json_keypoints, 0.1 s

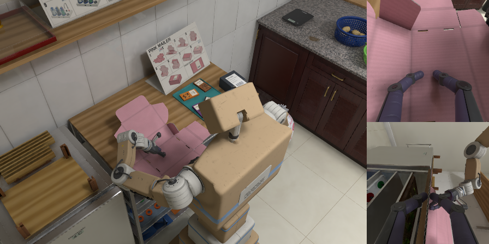R 261 -28 4, 47 88 -9, 4 8 100, 3, tips 0 -8 146, 0 11 146. L 426 31 18, -1 -57 -82, -100 1 1, 18, tips 0 18 146, 0 -16 146. Base. Camera -455 704 1484, 48 -46 -75, -69 -73 0
{"right": {"points": [204.6, -133.2, 14.3, 260.1, -28.4, -7.4, 261.0, -26.7, 15.1], "thumb": [0.0, -8.1, 145.8], "index": [0.0, 11.1, 146.2]}, "left": {"points": [427.1, 99.0, 117.0, 406.9, 31.3, 18.2, 444.8, 31.0, 17.9], "thumb": [0.0, 18.5, 145.5], "index": [0.0, -16.0, 145.7]}, "base": [0.0, 0.0, 0.000]}

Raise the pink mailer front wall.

{"right": {"points": [205.1, -133.1, 14.5, 260.0, -29.5, -21.5, 262.1, -25.4, 29.4], "thumb": [0.0, -24.3, 145.9], "index": [0.0, 24.7, 146.2]}, "left": {"points": [427.8, 99.0, 116.3, 405.4, 31.4, 17.5, 447.4, 31.1, 17.1], "thumb": [0.0, 19.9, 147.4], "index": [0.0, -18.4, 146.4]}, "base": [0.2, 0.1, 0.000]}
